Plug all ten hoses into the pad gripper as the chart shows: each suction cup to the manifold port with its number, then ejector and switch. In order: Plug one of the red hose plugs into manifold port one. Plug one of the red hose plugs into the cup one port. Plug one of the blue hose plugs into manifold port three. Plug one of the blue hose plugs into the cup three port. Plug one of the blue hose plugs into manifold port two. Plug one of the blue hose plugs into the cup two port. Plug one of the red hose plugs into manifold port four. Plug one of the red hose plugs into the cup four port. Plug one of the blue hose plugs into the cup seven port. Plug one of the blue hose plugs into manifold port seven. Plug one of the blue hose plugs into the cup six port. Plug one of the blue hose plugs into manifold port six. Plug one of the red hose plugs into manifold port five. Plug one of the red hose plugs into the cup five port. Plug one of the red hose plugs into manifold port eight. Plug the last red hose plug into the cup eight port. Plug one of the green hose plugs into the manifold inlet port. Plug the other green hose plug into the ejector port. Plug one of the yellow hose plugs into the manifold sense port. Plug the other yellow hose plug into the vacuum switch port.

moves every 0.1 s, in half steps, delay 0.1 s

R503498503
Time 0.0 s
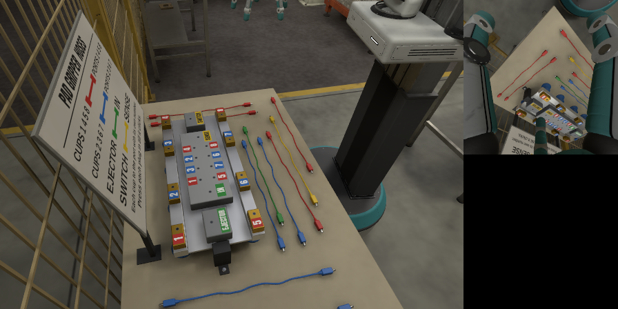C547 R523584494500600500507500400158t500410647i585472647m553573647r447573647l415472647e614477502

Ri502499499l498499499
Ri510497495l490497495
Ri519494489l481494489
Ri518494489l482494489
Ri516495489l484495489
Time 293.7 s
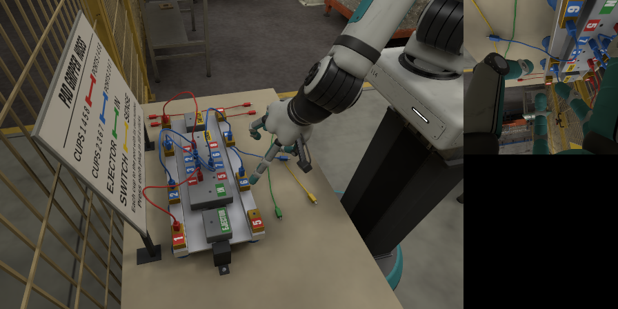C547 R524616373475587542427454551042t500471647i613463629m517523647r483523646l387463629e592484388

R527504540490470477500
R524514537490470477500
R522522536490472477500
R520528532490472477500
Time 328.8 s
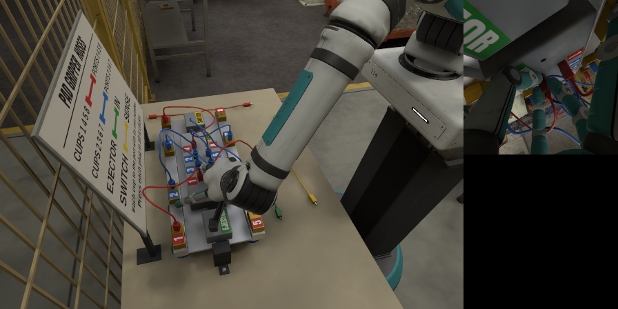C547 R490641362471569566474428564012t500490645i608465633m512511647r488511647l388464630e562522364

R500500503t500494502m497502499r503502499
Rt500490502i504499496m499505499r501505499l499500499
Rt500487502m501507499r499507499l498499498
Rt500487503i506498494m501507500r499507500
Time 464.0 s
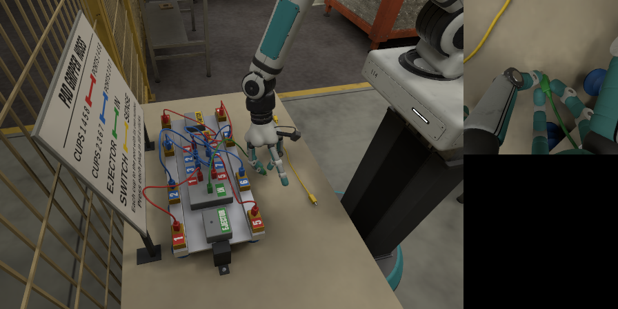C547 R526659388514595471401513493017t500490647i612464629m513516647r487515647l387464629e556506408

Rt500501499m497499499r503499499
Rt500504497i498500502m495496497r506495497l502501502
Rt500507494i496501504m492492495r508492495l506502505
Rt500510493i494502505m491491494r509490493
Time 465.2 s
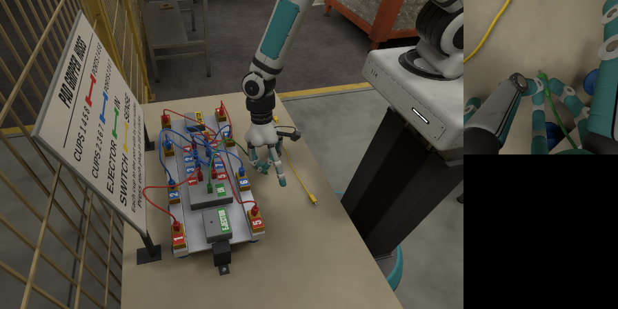C547 R526659388514595471401513493005t500500642i599468640m513511645r488510645l403469641e556506408

R502496501t500499500i504499498m500501500r500501500l496499498
R502494501m500501500r500501500
R502488501
R502478501i501500499
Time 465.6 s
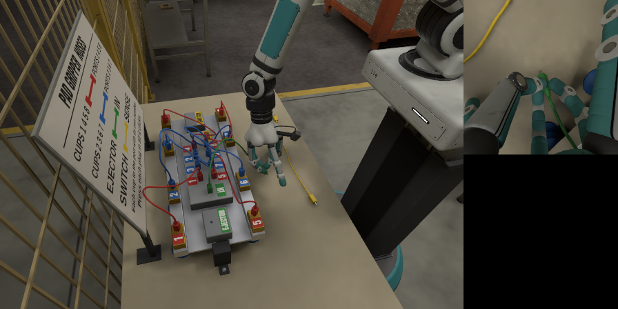C547 R526659388514595471401513493008t500499642i601467639m514512646r487511646l400468640e556505408

R502470501i499500500
R502464501m499500499r501500499
R502464501i498500501
R502476501i498501501
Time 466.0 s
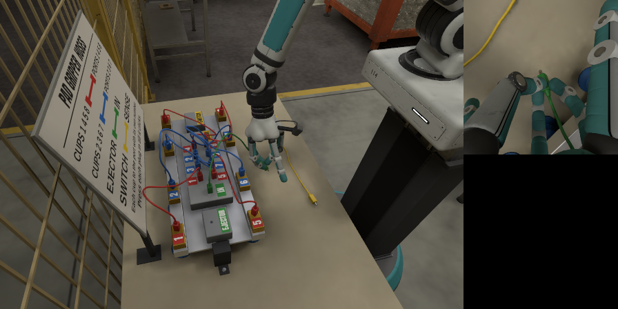C547 R526653388514595471401513493008t500499642i597468642m514512646r487511646l400468639e560501409

Ri505499496
Rr501499499
Ri508497494
Rr502499499
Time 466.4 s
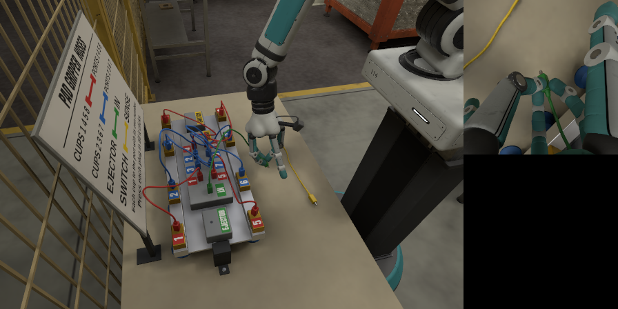C547 R526650388514595471401513493008t500499642i595470643m514512645r487511645l400468639e562499409

Ri505498496
Rt500498500r501501500
R502504501t500496500m501502500r499503500
R502510501m501503499r499504500
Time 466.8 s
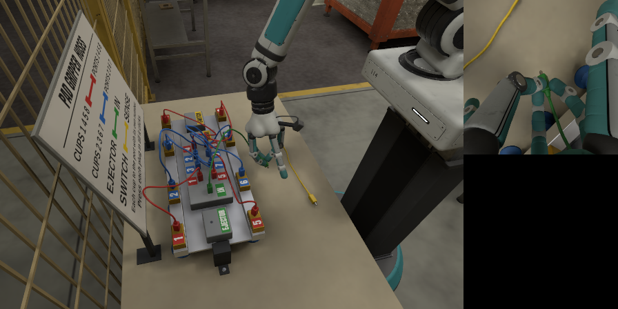C547 R526650388514595471401513493009t500499642i596469643m514512645r487511645l400468639e562499409

R502518501m501503500
R500524503r499501500
R500530503t500499501i506498496l499500499
R502532501t500492503i508497494m499501501r501501501l493498495
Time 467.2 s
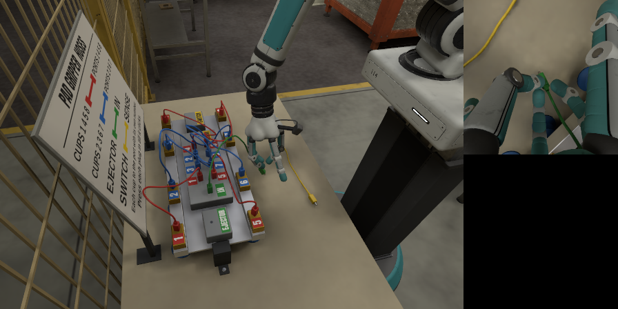C547 R526654388515595471401513493015t500495642i596469643m515515645r486514645l400468639e559502409

R502526501t500489503i515495489m498501501r502501501l491497493
R502518501t500490503r503501501l491496492
R502510501t500494502m498500501l494497494
R502504501i507498494m498499500r502499500l495498496
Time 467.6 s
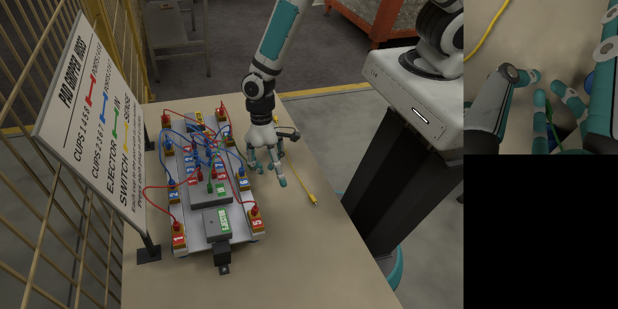C547 R526660388515595471401513493021t500485645i606465635m514516646r487515646l392465634e555506408

Ri504499496m498498500
Rt500499500m498498500r501499500
Rt500501500m499500500
Rt500504500m498498500r502498500
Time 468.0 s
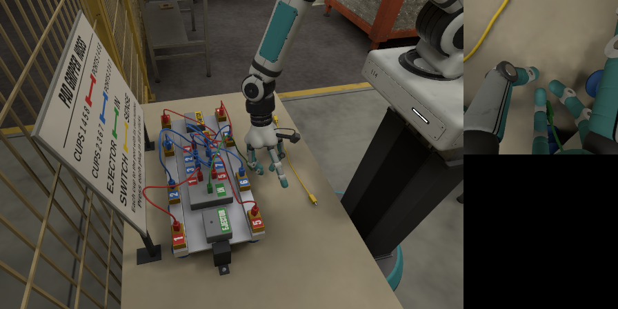C547 R526661388514595471401513493020t500483646i612464630m512515646r489514646l387463629e555507408

Rm497496500r503497500
Rt500504500
Rt500504500m497496500r503497500
Rt500504500m497496500r503497500
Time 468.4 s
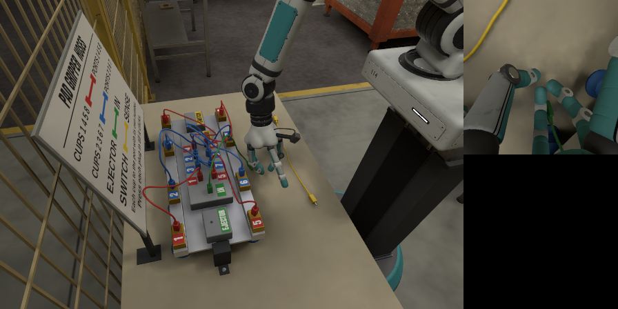C547 R526661388514595471401513493013t500487646i612463629m509512647r491512646l387463629e555507408

Rt500504500m497496500r502496500
Rt500505500m497496500r503496500
Rt500505500m496495500r503496500
Rt500504500m495494502r504495501
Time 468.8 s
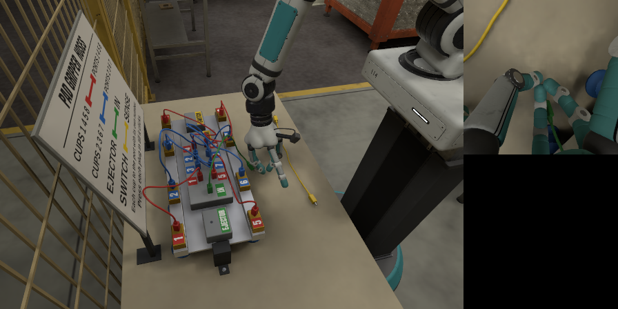C547 R526661388514595471401513493004t500492647i612463629m507508647r493509647l387463629e555507408

Rt500502500r505495502
Rt500505497i499500501m495495495r505496496l501500501
Rt500510495i496501504m491490493r507492492l503501503
Rt500510494i494502505m491491493r508492491l506502505
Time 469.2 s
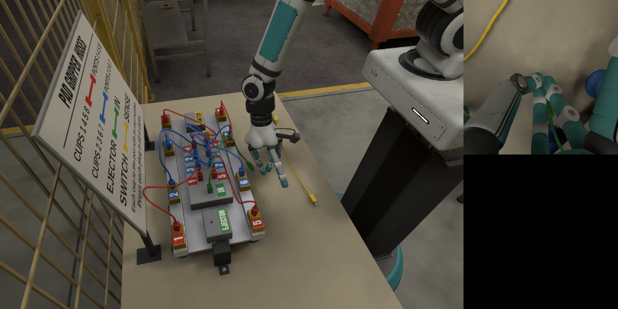C547 R526661388514595471401513493000t500494647i612463629m506505651r494506651l387463629e555507408

Rt500504498i494502505m494495497r505497496l507502506
Ri494502505l506502505
Ri494502505l505502504
Rt500503498l503501502
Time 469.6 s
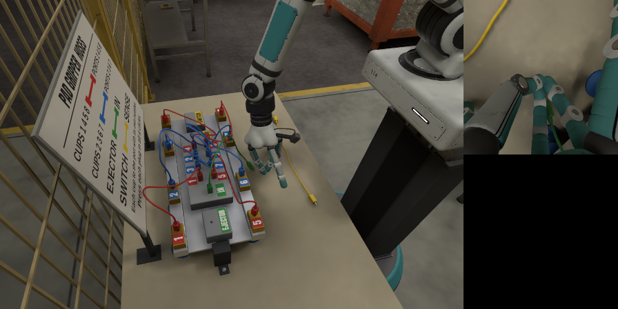C547 R526661388514595471401513493000t500496646i606465635m506506651r493507648l394465635e555507408

Ri497501502m494495496l501500501
Rt500500499i502500498m496497497r503498497l498500499
Rt500494500i507498494m500503498r500502498l497499497
Rt500490500i511497491m504508499r498505498l497499497
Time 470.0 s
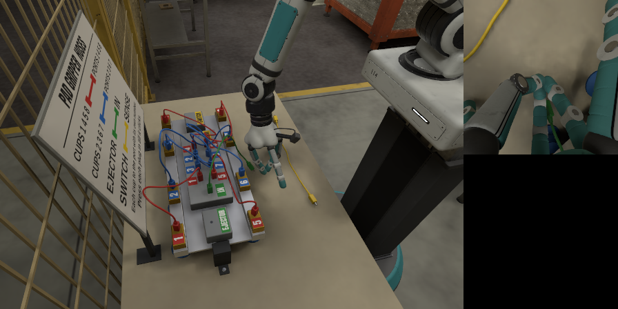C547 R526661388514595471401513493000t500495646i602467638m506506650r493507648l395466636e555507408

Rt500491501m503506497r498505499l496499496
Rm502505498r499504500l494498494
Ri502499498l492498493
Rl493498494
